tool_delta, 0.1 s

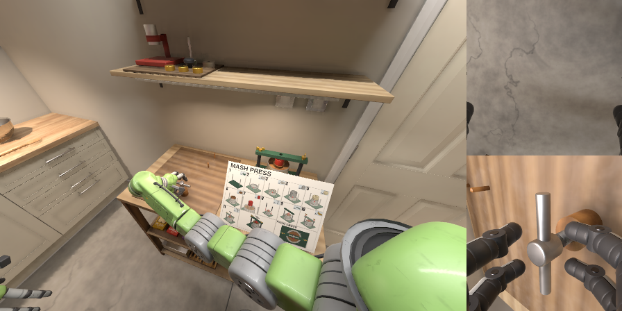R -266 619 526, 22 74 63, -24 67 -70, 35, tips 19 -26 147, 18 25 147, -18 26 146, -18 -26 146. L -637 610 95, -15 96 23, 97 19 -17, 126, tips 18 74 147, 18 -74 147, -18 -74 147, -18 74 147. Base. Head -20 39. Camera 1566, 0 63 78, 100 0 0

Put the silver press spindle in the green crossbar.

R500501503500500500501t500500500i500500500m500501500r500500500 L500500500 B500500500 E499500
